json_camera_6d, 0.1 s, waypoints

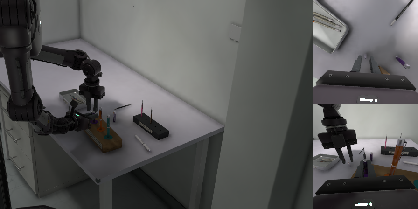R -279 49 1785, 55 -18 82, 82 32 -48, 9. L -304 21 1902, -6 87 48, 93 22 -28, 25. Base. Camera 998, 6 -87 -48
{"right": {"position": [-0.279, 0.049, 1.785], "rotation": [0.174, -0.931, -0.321, 0.820, 0.317, -0.477], "gripper": 0.009}, "left": {"position": [-0.304, 0.021, 1.902], "rotation": [0.351, -0.433, 0.831, 0.934, 0.222, -0.279], "gripper": 0.025}, "base": [0.000, 0.000, 0.000]}

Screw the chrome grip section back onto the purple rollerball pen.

{"right": {"position": [-0.279, 0.049, 1.785], "rotation": [0.173, -0.931, -0.321, 0.821, 0.316, -0.475], "gripper": 0.000}, "left": {"position": [-0.305, 0.039, 1.913], "rotation": [0.358, -0.435, 0.826, 0.932, 0.218, -0.290], "gripper": 0.025}, "base": [0.000, 0.000, 0.000]}
